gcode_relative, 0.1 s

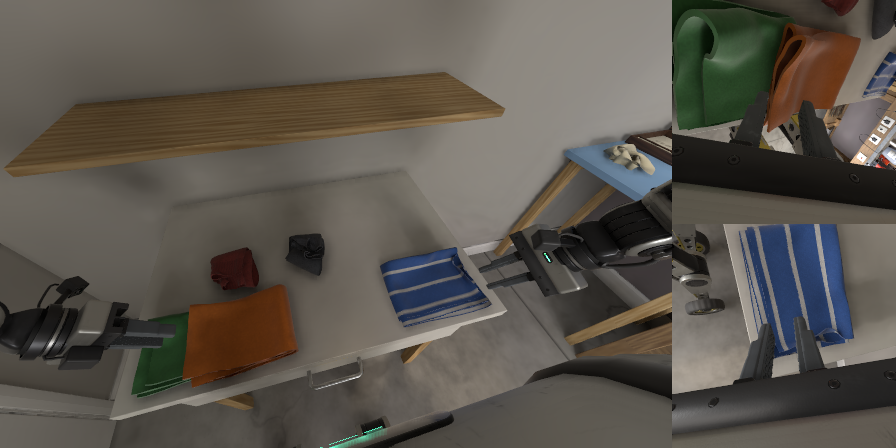R 268 -375 919, 25 44 -86, 96 -1 27, 22. L 320 250 893, 3 -62 -79, 3 -79 62, 33. Base. Head -14 49. Camera 116 -19 1345, 64 -16 -75, -25 -97 0

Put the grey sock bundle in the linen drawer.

T2 G91 G1 X0.0 Y0.6 Z1.9 A0.4 B-0.1 C0.0 S33.1
